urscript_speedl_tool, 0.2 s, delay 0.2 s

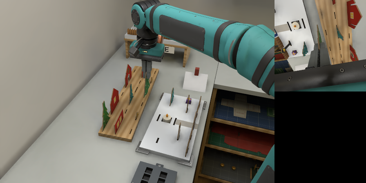R 27 502 770, 0 100 0, -95 0 31, 2. Camera 1497, -1 60 80, 100 1 0

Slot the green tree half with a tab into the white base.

speedl(in_tool([0.206, -0.116, 0.042, 0.00, 0.00, 0.06]), a=5)
rq_move(254)
